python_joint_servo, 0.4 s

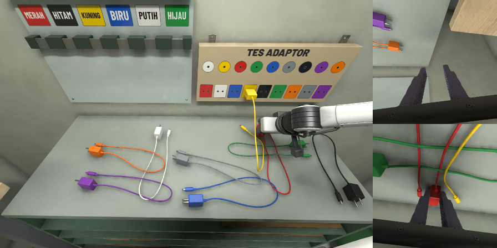R joints -52 110 21 114 -140 43 -92, 508 -450 29, 58 -20 -79, 32 95 -1, 23. L joints 84 90 -73 132 -115 67 -130, 484 370 214, 70 2 -71, -3 100 0, 40. Torso joints 376. Base. Head -16 43. Camera 150 -23 500, 70 -20 -68, -28 -96 0
right.servo_j([-0.913, 1.913, 0.373, 1.993, -2.445, 0.759, -1.600])
right.gripper.move(0.023)
left.servo_j([1.471, 1.565, -1.282, 2.305, -2.014, 1.166, -2.278])
left.gripper.move(0.040)
torso.move(0.376)
base.move(0.000, 0.000, 0.000)
head.move(-0.279, 0.752)

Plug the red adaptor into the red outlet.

right.servo_j([-0.668, 1.761, 0.313, 2.101, -2.326, 0.906, -1.794])
right.gripper.move(0.000)
left.servo_j([1.473, 1.565, -1.280, 2.306, -2.012, 1.168, -2.278])
base.move(0.000, 0.000, 0.001)
head.move(-0.277, 0.750)
